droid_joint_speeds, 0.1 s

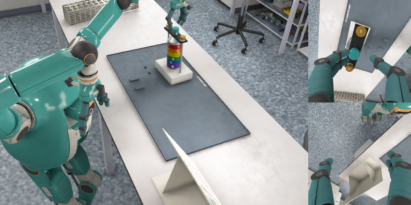R joints -12 146 62 97 -36 100 141, 319 -191 367, 0 0 -100, 1 100 0, 126, tips 0 -75 146, 12 74 147, -12 74 147. L joints 143 98 -114 65 -76 116 -128, 368 585 322, -6 2 -100, -50 -87 1, 48, tips 0 33 146, 12 -32 147, -12 -33 147. Torso joints 473. Base. Camera 750 -881 1108, -24 72 -65, 95 32 1

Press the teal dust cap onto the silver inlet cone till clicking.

[0.00, 0.01, 0.00, 0.00, 0.00, 0.00, 0.01, 0.00, 0.000, 0.000, 0.000, 0.000, 0.000, 0.000, 0.000, 0.000, 0.000, 0.55, 0.06, -0.25, 0.67, 0.39, 0.00, 0.76, 0.53, 0.000, 0.000, 0.000, 0.000, 0.000, 0.000, 0.000, 0.000, 0.000, 0.000, 0.000, 0.000, 0.00]
